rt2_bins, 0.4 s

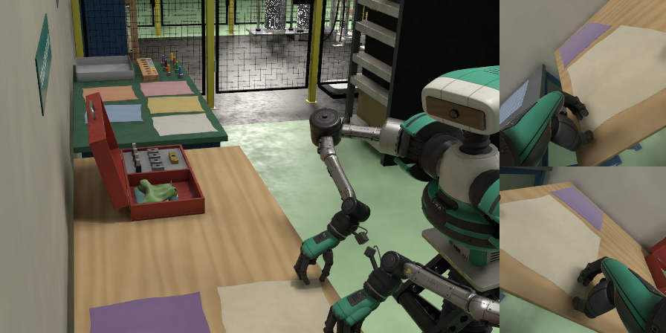R 414 -89 18, 0 0 -100, 100 -7 0, 28, tips 15 25 124, 23 68 125, 6 69 125, -10 40 66, -21 39 60. L 430 149 18, -1 -1 -100, -100 2 1, 28, tips 15 -25 125, 24 -68 125, 6 -68 125, -10 -40 66, -22 -39 60. Base. Camera 957 1157 951, -25 -88 -41, -96 26 2

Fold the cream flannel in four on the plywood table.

0 128 128 126 128 128 128 181 128 128 128 128 128 128 128 128 128 128 128 128 128 128 128 128 128 126 128 128 128 182 128 128 128 128 128 128 128 128 128 128 128 128 128 128 128 128 128 128
